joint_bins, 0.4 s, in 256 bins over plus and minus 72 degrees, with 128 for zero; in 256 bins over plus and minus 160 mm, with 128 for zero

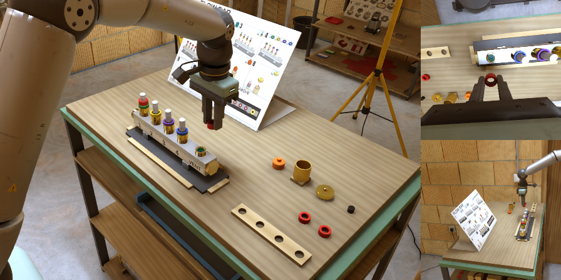R joints -13 30 -1 86 0 64 11, 591 121 173, 0 0 -100, -2 100 0, 25. Torso joints 543. Base. Camera 83 -424 668, 54 59 -59, 74 -67 2

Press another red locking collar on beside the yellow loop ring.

110 130 131 119 126 134 149 0 128 128 128 128
